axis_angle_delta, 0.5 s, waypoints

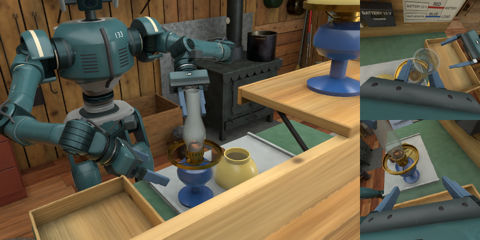R 614 -105 216, 8 76 -64, 100 -10 0, 110. L 565 62 305, 67 -32 -67, -43 -90 1, 40. Base. Camera 1185 -395 642, -76 50 -42, 57 82 -4

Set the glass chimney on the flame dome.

right position: 0.0 0.0 -0.1
left position: 0.0 0.0 -0.2; rotation: 0.75 0.65 -0.13 0.1; gripper: 6.6
base: 0.0 0.0 0.0
